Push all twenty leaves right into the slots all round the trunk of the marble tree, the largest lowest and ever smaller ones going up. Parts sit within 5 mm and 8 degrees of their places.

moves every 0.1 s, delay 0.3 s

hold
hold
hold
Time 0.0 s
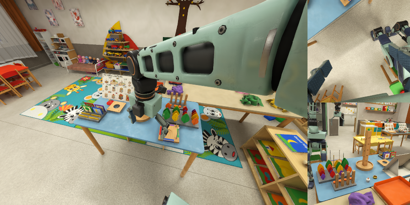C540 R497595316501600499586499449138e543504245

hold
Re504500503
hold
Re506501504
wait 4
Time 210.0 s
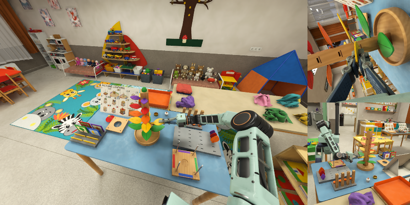C540 R516659377403522508522598502003e594580311

R492501499
R493501499
R495501499
hold
hold
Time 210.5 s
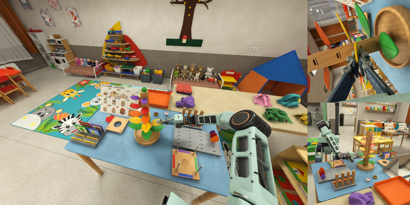C540 R512660377403522509522597502003e593581312

hold
R500500499500500501514
hold
hold
hold
hold
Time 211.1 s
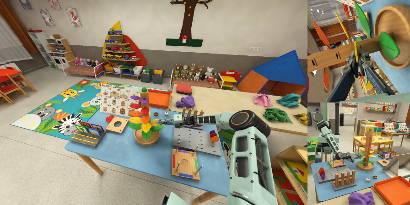C540 R511660377403521509521598502009e593581312

hold
R506499500
R516497499
R527494498
R536492496e509493493
R540494494502498497500e508491493
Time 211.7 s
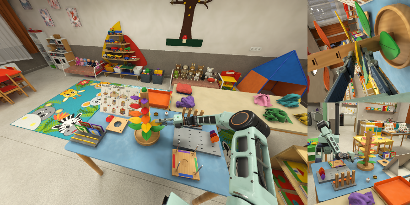C540 R513660377403521509521598502020e594581311

R539498492506494492500
R537502490509491489500
R535504490510490488500
R533505490511490488500
R532504490511490488500
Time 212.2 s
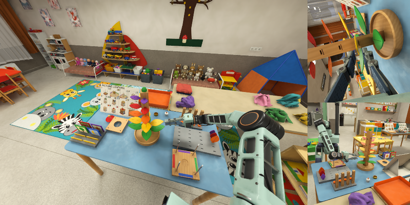C540 R533657374404528505529595509020e598575307

R533504490510490487494
R533504491510490487500
R533504492510489487500
R533504491510489487500
R533504491510489488500
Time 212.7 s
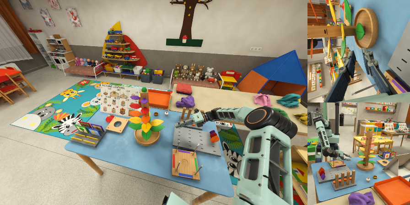C540 R550659369412547496544584531019e599570305

R534504491510489488500
R535503492509489487500
R534503492509489487500
R535503493509489487500
R536502492509489488500
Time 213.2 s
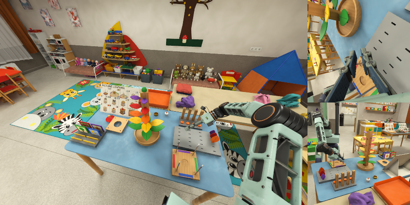C540 R568661364426567491552564556014e599563302

R536502492509488488500
R536502493509488488500
R536501493509488487500
R536501493509488487500
R537500494508488487500
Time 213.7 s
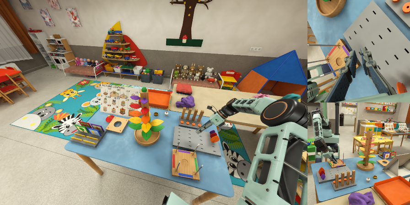C540 R590663360448585491548538579014e599554297

R538501494508489488500
R538500494508489488500
R536500493508488488500
R532499495507490489500
R524500496505492492500
